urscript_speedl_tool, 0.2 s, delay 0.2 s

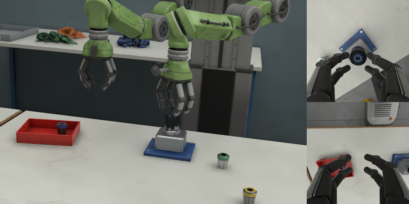R -160 385 1404, 0 100 0, 98 0 -20, 31, tips 18 -23 147, 18 24 147, -18 23 147, -18 -23 147. L 82 408 1263, -1 100 -1, -60 0 80, 41, tips 20 29 146, 18 -29 147, -18 -27 146, -18 26 146. Base. Camera 544, 2 30 96, 100 -5 0

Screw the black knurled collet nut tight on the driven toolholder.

speedl(in_tool([0.000, 0.000, 0.000, 0.00, 0.00, 0.00]), a=5) # right
rq_move(193) # right
set_thumb([0.000, 0.000, 0.000]) # right
set_index([0.000, 0.000, 0.000]) # right
set_middle([0.000, 0.000, 0.000]) # right
set_ring([0.000, 0.000, 0.000]) # right
speedl(in_tool([-0.153, -0.051, -0.021, 0.00, 0.00, 0.00]), a=5) # left
rq_move(105) # left
set_thumb([0.000, 0.000, 0.000]) # left
set_index([0.000, 0.000, 0.000]) # left
set_middle([0.000, -0.006, -0.002]) # left
set_ring([0.000, 0.006, -0.001]) # left
set_base([0.000, 0.000, 0.00])
